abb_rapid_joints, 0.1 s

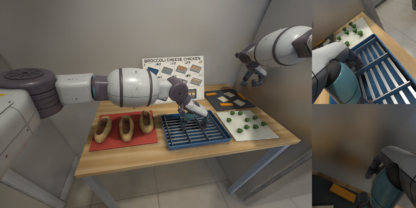R joints -36 137 26 53 95 -71 101, 841 -735 965, 0 -1 -100, -11 -99 1, 21, tips 24 30 133, 25 87 135, 8 54 93. L joints 119 12 -99 95 94 -44 -10, 619 -266 895, 0 1 -100, 1 100 1, 85, tips 22 -5 154, 30 -110 155, 6 -111 155. Torso joints 407. Base. Camera 232 -13 1370, 78 -11 -61, -14 -99 0
T_ROB_R: MoveAbsJ [-36.1,137.3,26.3,53.0,95.3,-71.0,101.4], vmax, fine, tool0;
T_ROB_R: g_MoveTo 20.6;
T_ROB_R: Set_thumb [24.0,29.6,133.1];
T_ROB_R: Set_index [25.2,86.8,135.1];
T_ROB_R: Set_middle [8.5,54.5,93.3];
T_ROB_L: MoveAbsJ [118.6,12.0,-99.5,94.9,94.3,-44.3,-10.3], vmax, fine, tool0;
T_ROB_L: g_MoveTo 84.9;
T_ROB_L: Set_thumb [22.0,-5.3,153.5];
T_ROB_L: Set_index [29.6,-110.2,154.6];
T_ROB_L: Set_middle [6.1,-110.8,154.6];
Set_torso [406.5];
Set_base [0.0,0.0,0.0];

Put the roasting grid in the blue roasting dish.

T_ROB_R: g_MoveTo 20.8;
T_ROB_R: Set_thumb [24.0,29.9,133.0];
T_ROB_R: Set_index [25.1,86.7,134.3];
T_ROB_R: Set_middle [8.7,54.5,93.7];
T_ROB_L: MoveAbsJ [118.4,12.1,-99.4,94.9,94.3,-44.1,-10.4], vmax, fine, tool0;
T_ROB_L: g_MoveTo 71.3;
T_ROB_L: Set_thumb [22.0,-7.3,153.5];
T_ROB_L: Set_index [29.7,-109.3,154.6];
T_ROB_L: Set_middle [6.1,-109.9,154.6];
Set_base [0.1,0.0,0.0];
